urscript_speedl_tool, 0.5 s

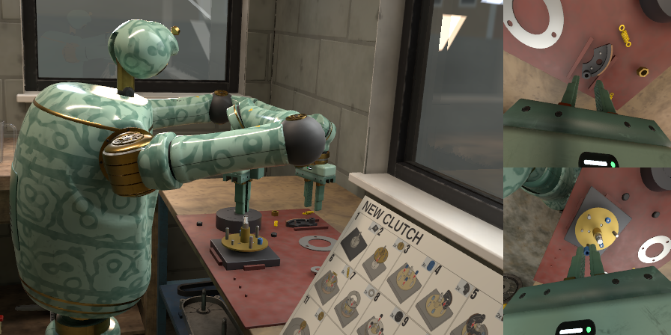R 0 434 1362, 1 100 0, 45 -1 89, 10. L 196 502 1637, 0 100 0, -62 0 78, 29. Base. Camera 571, 1 24 97, 100 -5 0

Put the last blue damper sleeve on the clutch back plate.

speedl(in_tool([0.028, -0.014, 0.108, 0.00, 0.00, 0.00]), a=5) # right
rq_move(255) # right
speedl(in_tool([0.000, 0.000, 0.000, 0.00, 0.00, 0.00]), a=5) # left
rq_move(187) # left
set_base([0.000, 0.000, 0.000])
